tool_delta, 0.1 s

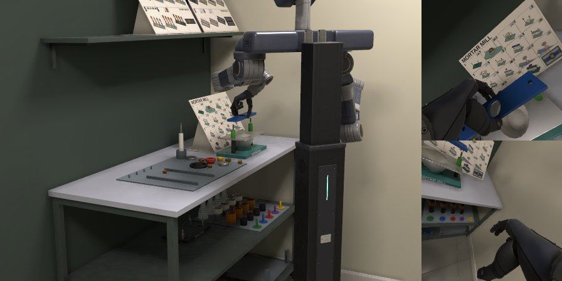R 614 493 2749, 0 100 0, -37 0 93, 84, tips 15 -3 124, 23 96 125, 7 96 125, -10 40 66, -22 39 60. L 153 449 2831, -5 100 3, 88 6 -47, 46, tips 15 -16 124, 24 -77 126, 6 -77 126, -10 -43 56, -22 -41 51. Base. Camera 644, 0 20 98, 100 1 0

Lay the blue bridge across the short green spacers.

R500500500500500500501t500499500i500501500m500500500r500500500l500500500 L501501507499500501486t503471493i499515498m500513496r500501500l500500500 B500500500
